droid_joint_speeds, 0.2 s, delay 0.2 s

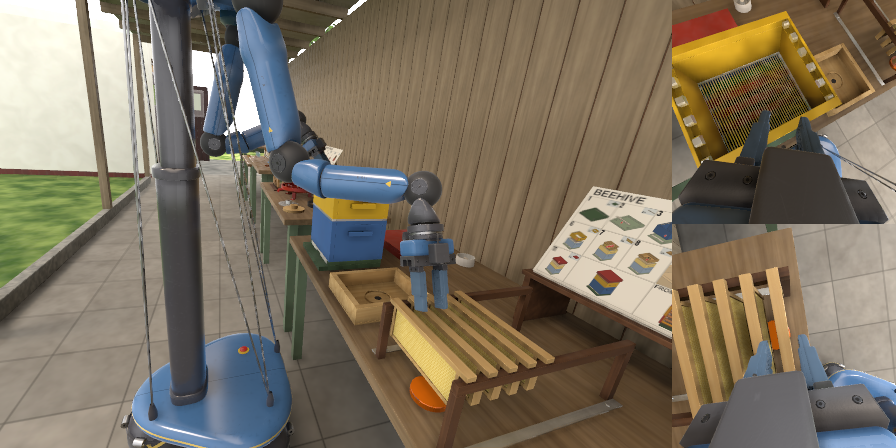R joints 46 11 83 -17 -77 46, 371 -613 923, -1 -40 -92, -100 1 0, 36. L joints 0 -21 137 24 -83 -33, 399 127 1077, 51 -40 -76, -61 -79 1, 36. Torso joints 828. Base. Camera -13 -1039 1227, 36 89 -29, 93 -35 9

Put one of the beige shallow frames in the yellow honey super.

[-0.02, 0.03, -0.26, -0.04, 0.20, 0.13, 0.65, 0.01, 0.00, 0.00, 0.00, 0.00, 0.00, 0.62, 0.000, 0.000, 0.000, 0.00]
